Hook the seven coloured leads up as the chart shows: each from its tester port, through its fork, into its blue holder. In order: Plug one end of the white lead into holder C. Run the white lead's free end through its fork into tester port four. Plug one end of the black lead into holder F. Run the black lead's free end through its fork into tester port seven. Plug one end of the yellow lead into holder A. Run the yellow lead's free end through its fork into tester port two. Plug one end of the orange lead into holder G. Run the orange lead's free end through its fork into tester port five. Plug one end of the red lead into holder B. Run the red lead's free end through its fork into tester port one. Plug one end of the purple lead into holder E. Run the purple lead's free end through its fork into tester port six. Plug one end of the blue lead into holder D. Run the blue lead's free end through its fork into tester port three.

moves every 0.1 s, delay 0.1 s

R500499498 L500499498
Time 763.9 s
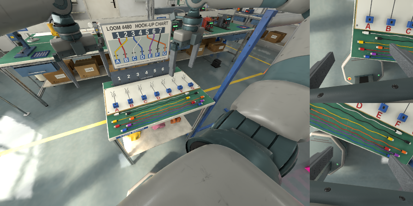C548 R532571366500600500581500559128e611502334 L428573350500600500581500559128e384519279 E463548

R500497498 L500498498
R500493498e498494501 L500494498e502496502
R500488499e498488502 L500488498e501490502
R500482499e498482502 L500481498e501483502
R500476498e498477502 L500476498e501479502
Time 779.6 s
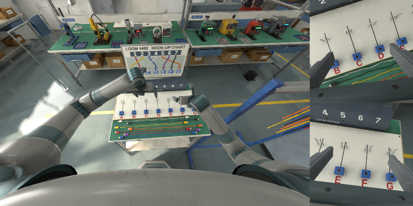C555 R549650369496571570600500505128e604641267 L481648367512593535599491488128e398615312 E500554

L467518485508494502500e483531459
L466516485508494502500e484527459
L467513485507494503500e484524461
L468511485507495503500e486521463
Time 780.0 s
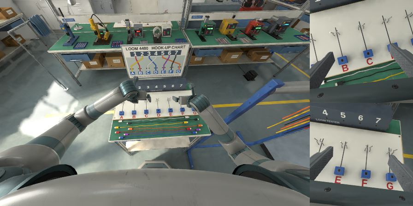C555 R549650369496571570600500505128e604641267 L470654362508589544600494495128e392626298 E500554

L470508485506495503500e487517466
L473507486506495503500e488515469
L475504487505495503500e490512472
L478503488505496503500e491510475
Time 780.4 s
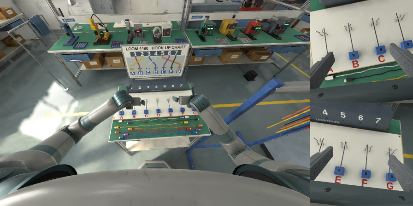C554 R549650369496571570600500505128e605641267 L459657358503586551600497500128e387631287 E500554

L481502489504497502500e492507479
L484502491503497502500e494506483
L487500493502498502500e496504487
L491500495
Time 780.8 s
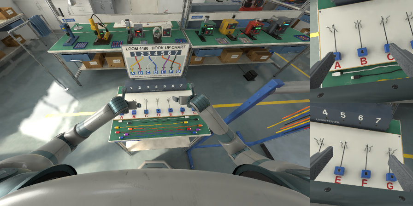C554 R550650369496571570600500505128e605641267 L453658355499584554600499504128e385633280 E500554

L495499496501499501500
L498500498
hold
hold
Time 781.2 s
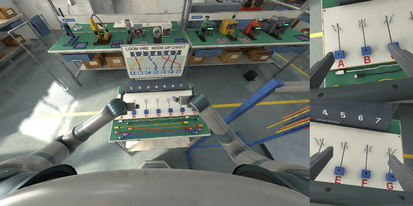C554 R549650369496571570600500505128e605641267 L451659354497583555600500505128e384634278 E500554

hold
hold
L500498498
hold
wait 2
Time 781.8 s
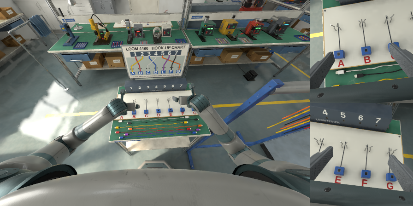C554 R549650369496571570600500505128e604641267 L451659354497583555600500505128e384634278 E500554

hold
Re489507497
Re476515491
R499499499e464521487
Re458522485
Re455521486
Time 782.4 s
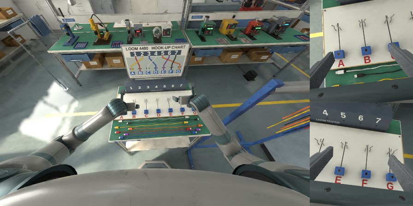C554 R549650369496571570600500505128e598644264 L451658354497583555600500505128e384634278 E500554

Re454519486
Re452517488
Re451515489
Re451512490
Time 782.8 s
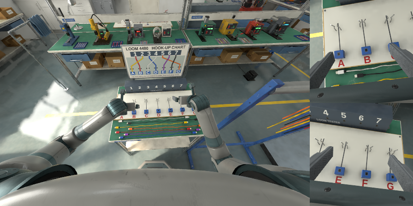C554 R549650369496571570600500505128e579652259 L451658354497583555600500505128e384634279 E500554

Re464508493
hold
R501499499
hold
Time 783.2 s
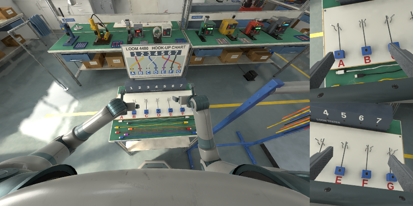C554 R549650369496571570600500505128e570654257 L451658354497583555600500505128e384634279 E500554

hold
hold
hold
R502495509498500500460 L512500498501505500460
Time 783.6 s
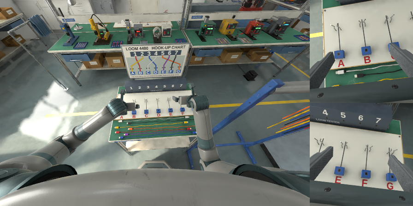C554 R549650369496571570600500505128e570654257 L451658354497583555600500505128e384634279 E500554

R504491520496500500460 L526500498501510499460
R507485537493500500460 L545502497502518498460
R509482548491500499460 L559503497503523498460
R510478557489500499460 L569504496503527497460e516502513
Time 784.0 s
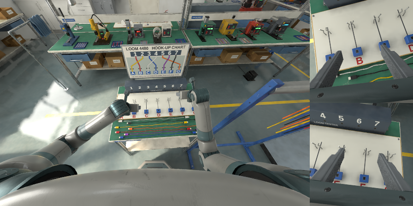C554 R552646380497576565600500505048e570650273 L464659353508582556599499487059e388635280 E500554

R510477559489500499471 L573503495503529497460e518501517
R510476558489500499500 L575503495503530497500e519499520
R509477553490500500500 L575503494503531496500
R508481543492500500500 L575503495503531496500
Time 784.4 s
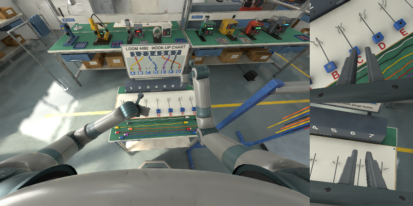C555 R555639400497584554600500505019e570636298 L489661351530580553589497454019e395635286 E500554

R506486530494500500500 L575503494503530496500
R503492516 L575503495504530496500
L575503494503530496500
R500498501 L574503495503530497500
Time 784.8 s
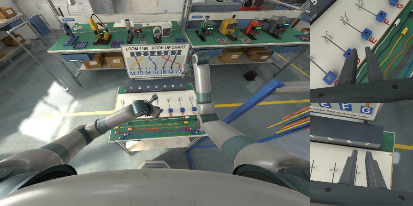C555 R557636408497587549600500505019e569628307 L512663350548577543570496429019e402635292 E500554

L573503495503530497500
L571508497503529497500
R500499499 L569515499503528496500
L563526501503526497500
